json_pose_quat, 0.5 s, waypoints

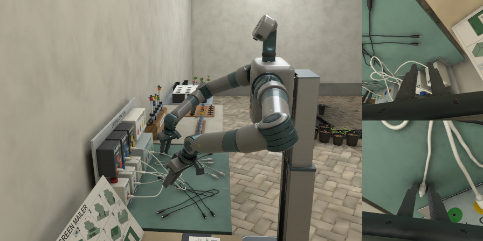R 636 -321 16, 26 -28 -93, 73 68 0, 25. L 495 404 195, 47 -33 -82, 58 82 0, 25. Base. Camera 288 1671 887, 11 -94 -31, -99 -11 -3
{"right": {"position": [0.636, -0.321, 0.016], "rotation": [0.177, 0.393, 0.899, -0.078], "gripper": 0.025}, "left": {"position": [0.495, 0.404, 0.195], "rotation": [0.289, 0.289, 0.908, -0.092], "gripper": 0.025}, "base": [0.000, 0.000, 0.000]}

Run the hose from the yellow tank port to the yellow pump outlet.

{"right": {"position": [0.635, -0.321, 0.016], "rotation": [0.173, 0.392, 0.900, -0.079], "gripper": 0.000}, "left": {"rotation": [0.289, 0.287, 0.909, -0.092]}, "base": [0.001, 0.000, 0.001]}
